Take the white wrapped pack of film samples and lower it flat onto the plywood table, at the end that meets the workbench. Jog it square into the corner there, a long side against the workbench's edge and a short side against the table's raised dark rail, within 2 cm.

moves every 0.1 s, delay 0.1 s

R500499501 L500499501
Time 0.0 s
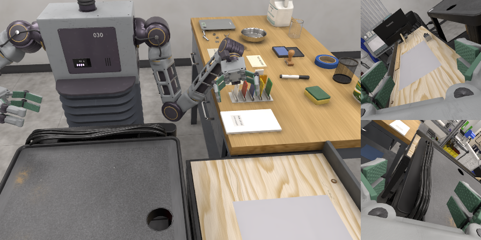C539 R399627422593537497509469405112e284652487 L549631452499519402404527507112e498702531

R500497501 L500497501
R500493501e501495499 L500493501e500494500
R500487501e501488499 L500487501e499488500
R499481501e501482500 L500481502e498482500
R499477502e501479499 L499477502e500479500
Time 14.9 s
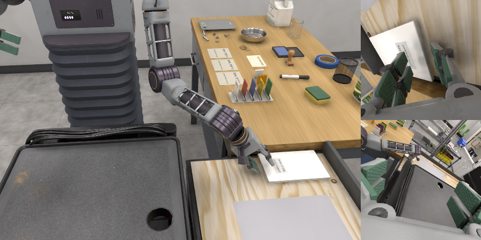C539 R399579422593537497509469405112e284604488 L573683427561579506422562493045e488651511

L508500501
L515501502
L518501504
L517500506
L517500508
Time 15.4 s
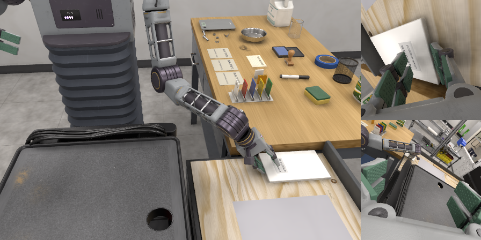C539 R399579422593537497509469405112e284604488 L579684428561579505421562493045e490650510

L517500508
L514500506
L510500504
L506500502
hold
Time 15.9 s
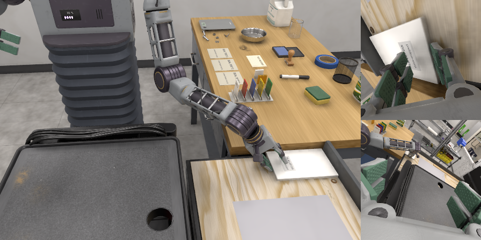C539 R399579422593537497509469405112e284604488 L585684431561579505421561493045e494650510

hold
L495492501500499499503
L488483500500499499516e497500500
L484473499
L485467500500500499519
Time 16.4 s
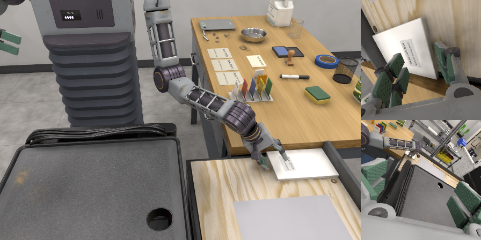C539 R400579422593537497509469405112e284604488 L582679430562579506422562493061e493650511

L486465499500500499500
L487465499500500499522
L489466500
L490467500501500499516e501497492
L491471500501500498500e502497493
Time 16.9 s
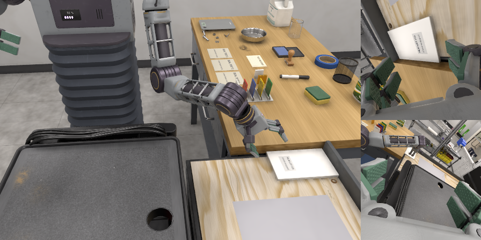C539 R399579422593537497509469405112e284604488 L575660430563577505423563493098e490650508

L493477500e501497493
L496486500e501497494
hold
hold
hold
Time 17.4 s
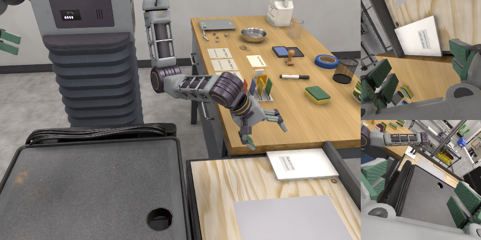C539 R399579422593537497509469405112e284604488 L573654429564577506424564493100e490649507

hold
hold
hold
hold
hold
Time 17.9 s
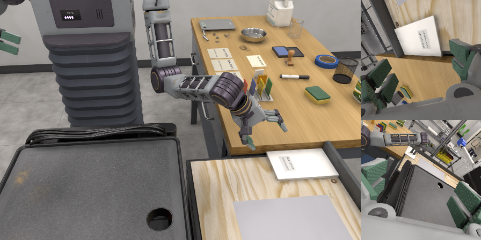C539 R399579422593537497509469405112e284604488 L573654429564577506424564493100e490649507

hold
hold
hold
hold
hold
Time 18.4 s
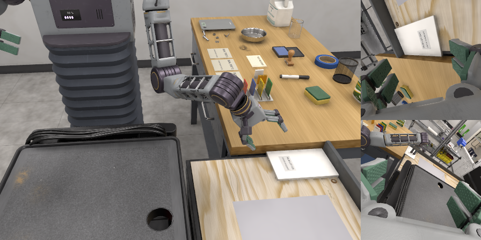C539 R399579422593537497509469405112e284604488 L573654429564577506424564493100e490649507

done
